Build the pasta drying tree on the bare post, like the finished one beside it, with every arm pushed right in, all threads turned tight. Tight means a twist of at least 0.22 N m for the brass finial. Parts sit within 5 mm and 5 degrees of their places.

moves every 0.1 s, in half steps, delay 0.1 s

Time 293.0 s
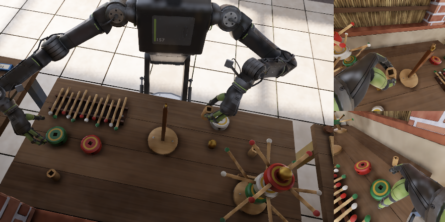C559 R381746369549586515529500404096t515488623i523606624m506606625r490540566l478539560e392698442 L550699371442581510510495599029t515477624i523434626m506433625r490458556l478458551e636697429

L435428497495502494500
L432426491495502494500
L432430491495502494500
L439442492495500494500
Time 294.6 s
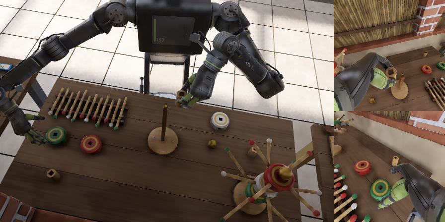C559 R380746369549586515529500404096t515488623i523606624m506606625r490540566l478539560e392698442 L523674369449586506512500599029t515477624i523434626m506433625r490458556l478458551e608684392

L503500503
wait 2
L495498502
L481496502t501479494r500499500
L461494502502498499500
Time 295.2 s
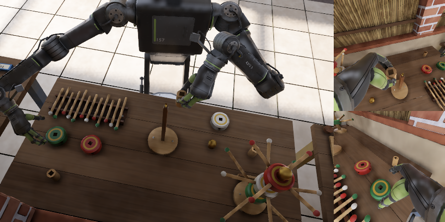C559 R381746369549586515529500404096t515488623i523606624m506606625r490540566l478539560e392698442 L523674369449586506512500599029t515477624i523434626m506433625r490458556l478458551e608684392

L448494502
L452498502502498499500
L468508502
L484522503
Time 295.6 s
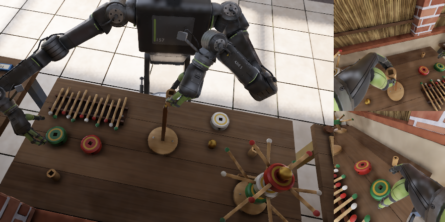C559 R380746369549586515529500404096t515488623i523606624m506606625r490540566l478539560e392698442 L513673369449586507511498599028t514477624i523434626m506432625r490457556l478458551e599682387

L496532502
L501536502
L503538501
L502548504
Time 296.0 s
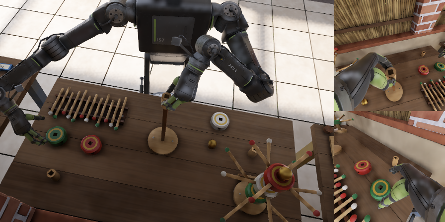C559 R380746369549586515529500404096t515488623i523606624m506606625r490540566l478539560e392698442 L510679369449586507511498599028t514477624i523434626m506432625r490457556l478458551e598685388

L503560503
L503574503
L503586503
L503594503
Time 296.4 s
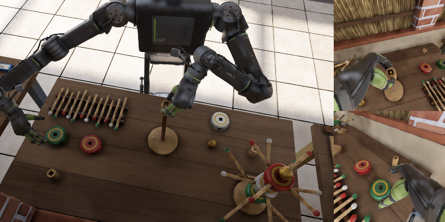C559 R380746369549586515529500404096t515488623i523606624m506606625r490540566l478539560e392698442 L510692369449586507511498599028t514477624i523434626m506432625r490457556l478458551e601694393

L502598504
L502600504
L502604504e522542547
L503604503
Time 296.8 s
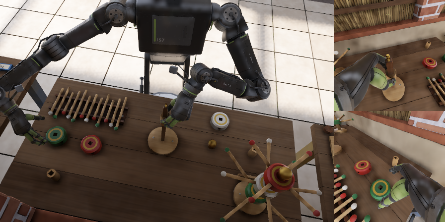C559 R380746369549586515529500404096t515488623i523606624m506606625r490540566l478539560e392698442 L510713369449586507510498599028t514476624i523434626m506432625r490457556l478458551e606706402

L504602505
L502604505
L502600505
L502586505500502500500
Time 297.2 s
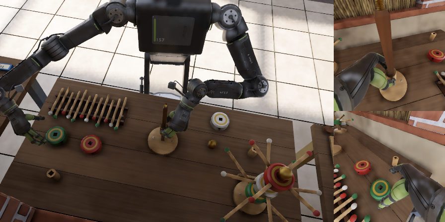C559 R380746369549586515529500404096t515488623i523606624m506606625r490540566l478539560e392698442 L510736369449586507510498599028t515476624i524433626m506432625r490457556l478458551e609715413

L502568505t502481495i499513496
L502546505
L502524505502500499500
hold
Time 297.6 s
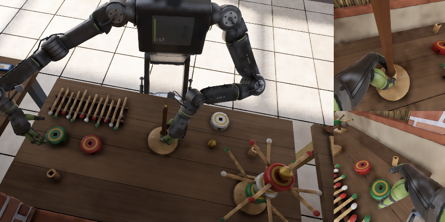C559 R380746369549586515529500404096t515488623i523606624m506606625r490540566l478539560e392698442 L511750369449586507511499599028t516476624i524433626m506431625r490457556l478458551e609719419

hold
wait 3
R505506502 Lt500491498i499507498m500505498
R508516503 Lt499500500i500501500m500501500
R515534504 Lt500502500i500498500m500498500
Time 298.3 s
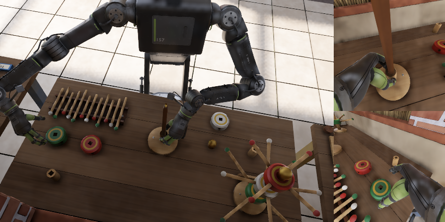C559 R381747369549586515529500404096t515488623i523606624m506606625r490540566l478539560e392698442 L511751369449586507511499599029t516476624i525432626m506431625r490457556l478458551e609720419

R522552505 Lt500504500i500496500m500496500
R525558506 Lt500510500i500489499m500491500r500501502l500501501
R520552506 L503500501t500507500i499489499m500491500r500500504l501502505
R516542506 Li499493499m500495500r500501504l500501503
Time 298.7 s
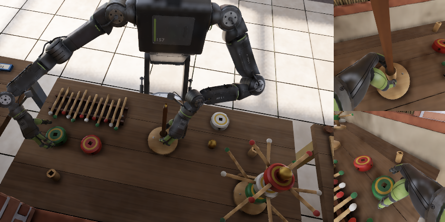C559 R385758370549586515529500404096t515488623i523606624m506606625r490540566l478539560e395703443 L511751369449586507511498599043t516482624i525424626m507424625r490458557l478458551e609720419

R512528503t500505501i500493501m500495500 L505494498t499501500i499499500m500499500r500503504l501502505
R508516503i500492501 L514488498i499502500m500501500r500502504l500500503e515486493
Rt500504501i501493501m500495500 L525480497501500502500m500501500r500502504l500500502
Rt500507500i501495500m500495500 L538466496504500505500r500500502l500500502
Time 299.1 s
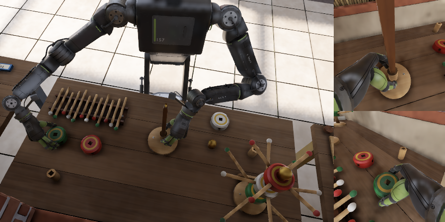C559 R387764371549586515529500404093t515492624i523598625m506602625r490540566l478539560e397706443 L513750369449586507511498599049t515485624i524421625m507421625r490460563l478460557e610718418

Ri501500500m500495500 L545454493509500509500i500501500r500500502
Rt500505500i500501500m500495500 L548444489517500519500
R500500500t500499500m501495500 L547436487524502529500r500500502l501500501
Rt500503500i499499500m501500500 L550430488526500539500
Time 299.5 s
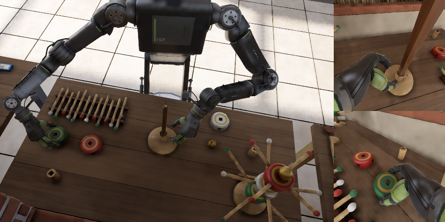C559 R387764371549586515529500404085t515497624i524598625m506597625r490540566l478539560e397706443 L522739367440579516512489599048t515485624i524422625m506421625r490460565l478460558e620711419

Rt501522501i499490501m500492500r500500498l501501498 L553432496525498546500
R503494501t502541497i499481501m499483499r500500497l501500497 L561444508521496552500l500501501
R503486501t503552492i499474501m499475497r500500497l501500497 L565460517515492552500
R504468500t503550492m500474497r500500497l501500497e489486518 L566474525509490549500
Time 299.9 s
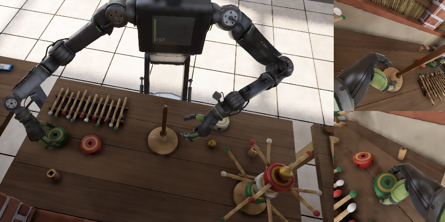C559 R387763371549586515529500404080t515501624i523596625m506597625r490540564l479539558e397706443 L533724367417550525516478596048t515485624i524422625m507421625r490460566l479461560e633700427

R510450498t503550491i499473500m500473497r500500497e483480525 L562486529505490540500
R527434492502502499500r500500497l500500498e480478529 L556496532502492528500
R548422485504502498500r500500497l500500498 L552500533500494520500
R570418479504502498500 L550500532500496513500
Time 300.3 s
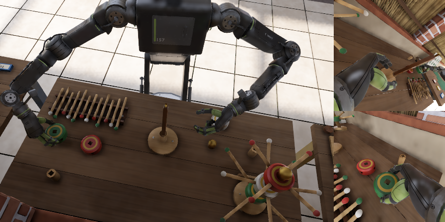C559 R391751369550585516528501404080t514501625i524595626m507596625r490540560l479539555e393703448 L546720373406527520514479597048t515485624i524422625m507421625r490460566l478461560e642694443

R586418476504504498500t505550490r500501497l500501498 L552500531500496509500
R595422477505504498500 L552500531
R599422481504504500500 L551496530e511474548
R601422485503504501500r499501499l500501499 L550494528503502497500e510470542
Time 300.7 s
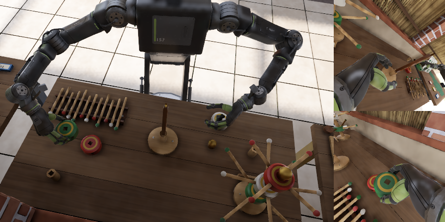C559 R410734364550585517526504404080t514501624i524595626m507596625r490541557l479540553e390698452 L558720379404523517512480597048t515485624i524422625m507421625r490460566l478461560e646689455

R603424490503504501500 L550492528503502492500e510462537
R605426494503504501500 L548488524504504489500e508464532
R604426497501506502500t506550491i497474500r500501499l500501499 L545486521506506489500e504472529
R602428502501506502500 L541486519506506489500
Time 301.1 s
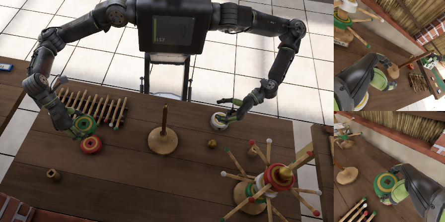C559 R433717361549585517523507403079t514501624i524595626m507596625r490541557l478541552e389693449 L568718384406529520513477596048t515485624i524422625m507421625r490460566l478461560e648681464

R604430507501506502500 L538486516506506489500
R603430510498506501500 L526490510505504491500e497506517
R604426512496506502500 L515494504504502494500e497512512
R601428515497508499500 L505498502e498508505
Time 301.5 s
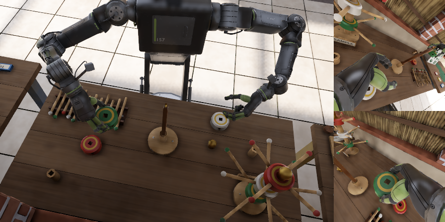C559 R456702362548587515518506402080t517501625i523596626m506596625r490542556l478542551e391692439 L575716387409535524514472595048t515485624i524422625m507421625r490460566l478461560e648679469

R600426518497508497500 Le499504503
R597426520494508496500t502550491i499474500r500501500
R592428519494508496500
R578444517496506495500
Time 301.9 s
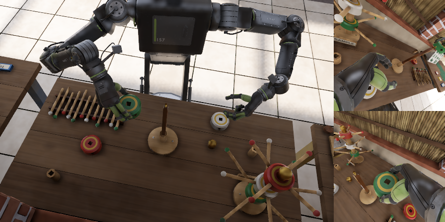C559 R478685366549587508512502401080t517501625i524596626m506596625r490543556l478542551e399692420 L576715387410535525514471595048t515485624i524422625m507421625r490460566l478461560e647681470

R561462514496504495500
R539478509
R518492505
R505498502
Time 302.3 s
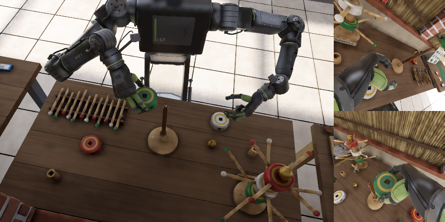C559 R490678368551586505510500400080t516501625i524595626m506596625r490543556l478542551e408688407 L576715387410535525515471595048t515485624i524422625m507421625r490460566l478461560e647681470

hold
hold
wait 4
L496500502
hold
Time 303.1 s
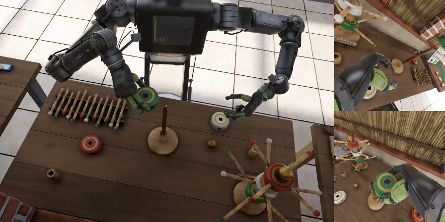C559 R491678368551586505510500400080t516501625i524595626m506596625r490543556l478542551e408688406 L576715387410535525515471595048t515485624i524422625m507421625r490460566l478461560e647681470

L498500501
Rt502550491
hold
R501500502
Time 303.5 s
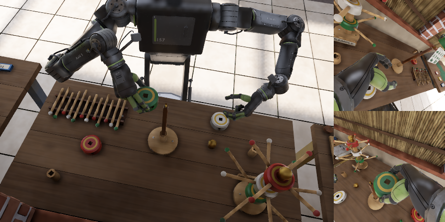C559 R491678368551586505510500400080t515501624i524595626m506596625r490543556l478542551e408688406 L575715387410535525515471595048t515485624i524422625m507421625r490460566l478461560e647680470

R507500501500502500500
R519502502
R537506505
R551506505500502500500
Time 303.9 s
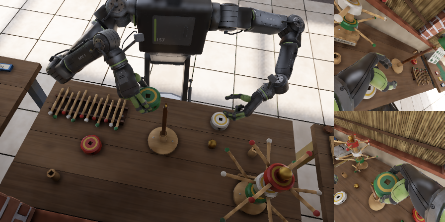C559 R494678368551586505509500400080t515501624i524595626m506596625r490543556l478542551e410688405 L575715387410535525514471595048t515485624i524422625m507421625r490460566l478461560e647680470

R558506507
R556510507498502501500
R545514506
R528518503
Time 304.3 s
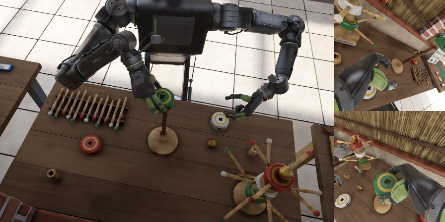C559 R506680369551586503508499400080t515501624i524595626m506596625r490543556l478542551e420688398 L576715387410535525515471595048t515485624i524422625m507421625r490460566l478461560e647680470

R512526501
R501532502
R499532503
R498534501
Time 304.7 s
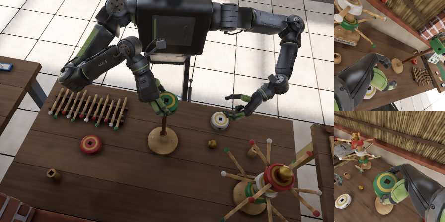C559 R509686369551586503508499400080t515501624i524595626m506596625r490543556l478542551e422691398 L575715387410535525515471595048t515485624i524422625m507421625r490460566l478461560e647680470

R498544501
R498556501
R497568499
R497578499
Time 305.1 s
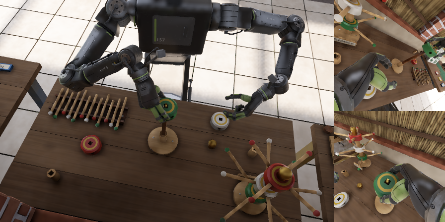C559 R509697369551586503508499400080t515501624i524595626m506596625r490543556l478542551e420698402 L576715387410535525515471595048t515485624i524422625m507421625r490460566l478461560e647680470

R497588499
R497592499
R499592498
R499596498t504550491
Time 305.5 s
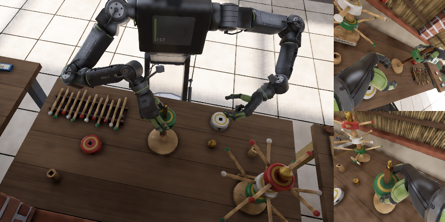C559 R509717369551586504508499400080t515501624i524595626m506596625r490543556l478542551e416707412 L576715387410535524514471595048t515485624i524422625m507421625r490460566l478461560e647680470

R497594499
R497590499
R499576498
R499558498
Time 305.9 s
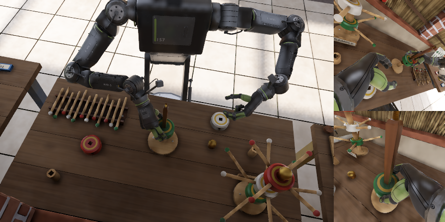C559 R509737370551586504508499400080t516501624i524595626m506596626r490543556l478542551e415715423 L575715388410535524514471595048t515485624i524422625m507421625r490460566l478461560e647681470

R499536498
R497518499
R499506498e496496500
hold
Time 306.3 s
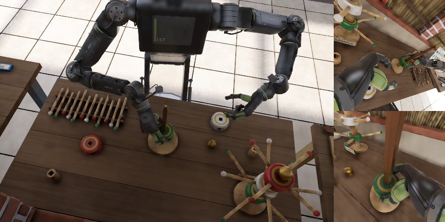C559 R509744370551586503508499400080t516501625i524595626m506595626r490543556l478542551e415718427 L575715388410535525515471595048t515485624i524422625m507421625r490460566l478461560e647680470

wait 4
R497502497t500526499i499487501m500487499
Rt499500500i500499500m500499500
Rt500498500i500502500m500502500
R497500499t500497500i500504500m500505500
